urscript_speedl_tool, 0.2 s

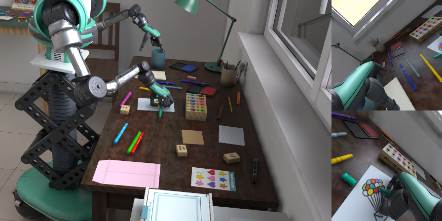R 38 783 1602, 0 100 0, 100 0 -4, 14, tips 18 26 106, 17 67 107, 6 44 74, -10 40 66, -21 39 59. L -25 612 1942, 0 100 0, -100 0 5, 72, tips 15 12 123, 15 -105 124, 6 -44 75, -10 -40 66, -22 -39 60. Base. Camera 780, 3 44 90, 100 -8 0

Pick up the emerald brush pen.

speedl(in_tool([-0.003, 0.006, -0.008, 0.00, 0.00, -0.04]), a=5) # right
rq_move(216) # right
set_thumb([0.000, 0.000, 0.000]) # right
set_index([0.000, 0.000, 0.000]) # right
set_middle([0.000, 0.000, 0.000]) # right
set_ring([0.000, 0.000, 0.000]) # right
set_little([0.000, 0.000, 0.000]) # right
speedl(in_tool([0.000, 0.000, 0.000, 0.00, 0.00, 0.00]), a=5) # left
rq_move(64) # left
set_thumb([0.000, 0.000, 0.000]) # left
set_index([0.000, 0.000, 0.000]) # left
set_middle([0.000, 0.000, 0.000]) # left
set_ring([0.000, 0.000, 0.000]) # left
set_little([0.000, 0.000, 0.000]) # left
set_base([0.000, 0.000, 0.00])
